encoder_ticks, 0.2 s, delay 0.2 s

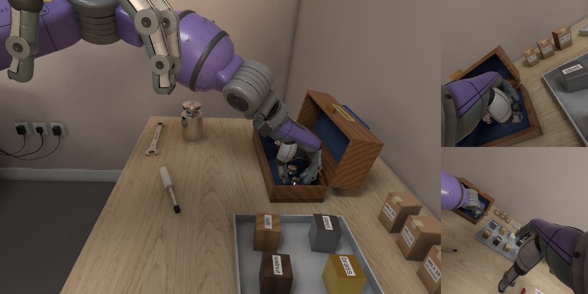R joints 149 8 -71 100 -94 109 -90, 412 82 317, 0 0 -100, 100 0 0, 96, tips 15 -12 123, 21 106 124, 4 106 125, -13 107 122. L joints -37 139 41 76 82 -34 55, 680 318 41, 5 1 -100, -98 -17 -5, 27, tips 15 -26 125, 24 -67 125, 6 -68 126, -10 -40 66. Torso joints 399. Camera 511 -146 380, 2 86 -50, 100 -1 3
3738,2136,1236,3184,974,3283,1027,96,15,-12,123,21,106,124,4,106,125,-13,107,122,1624,3626,2517,2914,2984,1657,2671,27,15,-26,125,24,-67,125,6,-68,126,-10,-40,66,399

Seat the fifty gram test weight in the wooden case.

3738,2135,1236,3184,974,3283,1027,96,15,-12,123,21,106,124,4,106,125,-13,107,122,1735,3592,2528,2971,3039,1569,2615,27,15,-26,125,24,-67,125,6,-68,126,-10,-40,66,399
